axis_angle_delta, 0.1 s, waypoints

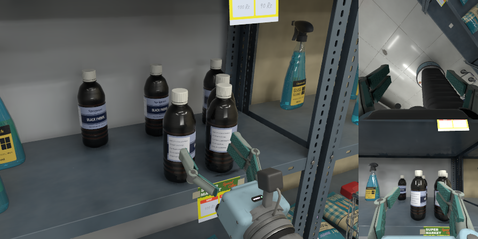R 421 -393 124, 68 -67 30, -71 -71 1, 84. L 552 212 4, 0 0 -100, 0 -100 0, 120. Camera 319 59 372, 31 -87 -38, -94 -34 1

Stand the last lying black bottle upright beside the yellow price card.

done
